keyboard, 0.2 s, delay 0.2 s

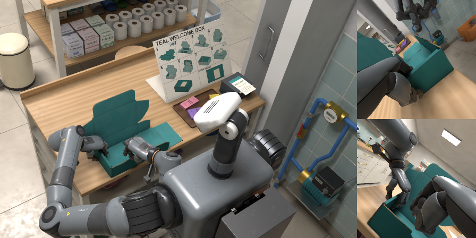R -71 1235 959, -43 82 37, -64 -57 52, 0, tips 24 43 81, 23 44 123, 6 44 75, -13 40 67. L -184 1324 997, 12 99 12, -83 17 -54, 10, tips 16 -36 123, 25 -63 125, 6 -63 125, -14 -62 121. Base. Camera 1357, 8 73 68, 99 -10 0

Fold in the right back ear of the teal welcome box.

R> d34 r2 w30 k7 q3 l2 index 0 1 0 L> d7 r24 s8 q5 j1 z10 thumb 0 4 1 middle 0 -1 0
